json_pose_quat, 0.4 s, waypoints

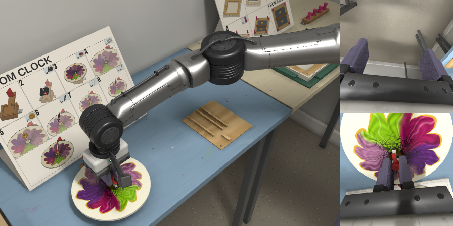R 623 -552 84, 0 0 -100, 100 0 0, 14. L 447 -40 263, 0 0 -100, 0 -100 0, 94. Base. Camera 880 -57 798, -50 -54 -68, -74 68 1
{"right": {"position": [0.623, -0.552, 0.084], "rotation": [0.002, 0.707, 0.707, -0.001], "gripper": 0.014}, "left": {"position": [0.447, -0.040, 0.263], "rotation": [0.000, 1.000, 0.000, 0.000], "gripper": 0.094}, "base": [0.000, 0.000, 0.000]}

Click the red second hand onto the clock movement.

{"right": {"position": [0.625, -0.552, 0.083], "rotation": [0.002, 0.708, 0.706, 0.000], "gripper": 0.000}}
